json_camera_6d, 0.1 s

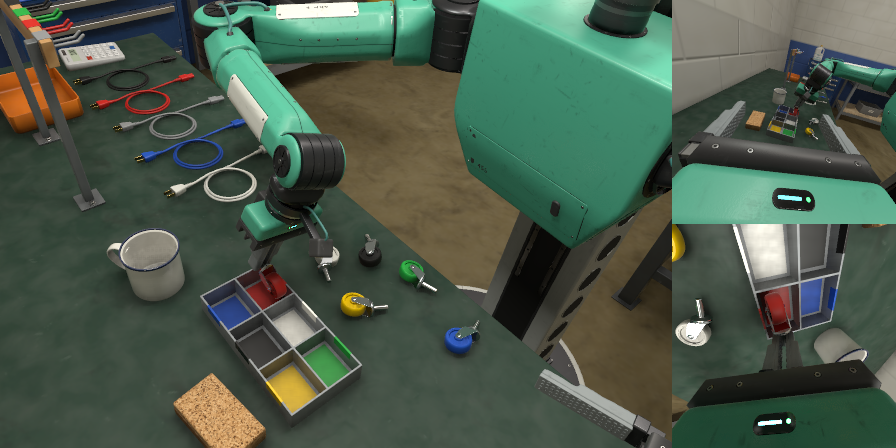R -116 55 784, -40 64 65, -70 25 -67, 7. L 146 170 402, -77 -42 48, 64 -53 55, 110. Camera 1455, 5 -72 -69
{"right": {"position": [-0.116, 0.055, 0.784], "rotation": [0.591, 0.725, -0.354, -0.702, 0.247, -0.668], "gripper": 0.007}, "left": {"position": [0.146, 0.170, 0.402], "rotation": [-0.023, -0.733, -0.680, 0.640, -0.533, 0.553], "gripper": 0.110}}

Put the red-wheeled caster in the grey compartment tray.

{"right": {"position": [-0.116, 0.067, 0.795], "rotation": [0.623, 0.710, -0.329, -0.687, 0.295, -0.664], "gripper": 0.000}, "left": {"position": [0.146, 0.170, 0.402], "rotation": [-0.022, -0.734, -0.679, 0.640, -0.532, 0.554], "gripper": 0.110}}
